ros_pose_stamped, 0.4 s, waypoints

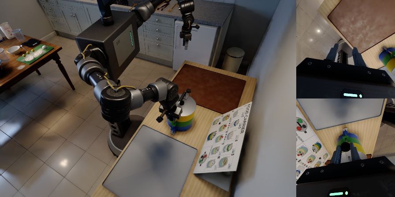R 505 -228 225, 2 21 -98, -100 9 -1, 27. L 404 395 292, 0 0 -100, 49 -87 0, 45. Base. Camera 655 -761 1013, -31 59 -75, 91 40 -7
right_pose: {position: {x: 0.5050, y: -0.2285, z: 0.2247}, orientation: {x: -0.671, y: 0.734, z: 0.068, w: 0.079}}
right_gripper: {position: 0.0268}
left_pose: {position: {x: 0.4038, y: 0.3951, z: 0.2918}, orientation: {x: 0.968, y: 0.253, z: 0.000, w: 0.000}}
left_gripper: {position: 0.0448}
base: {forward: 0.0000, left: 0.0000, turn_left: 0.000}

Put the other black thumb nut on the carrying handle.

right_pose: {position: {x: 0.5084, y: -0.1982, z: 0.2720}, orientation: {x: -0.671, y: 0.734, z: 0.070, w: 0.078}}
right_gripper: {position: 0.0000}
left_pose: {position: {x: 0.4037, y: 0.3954, z: 0.2917}, orientation: {x: 0.968, y: 0.253, z: 0.000, w: 0.000}}
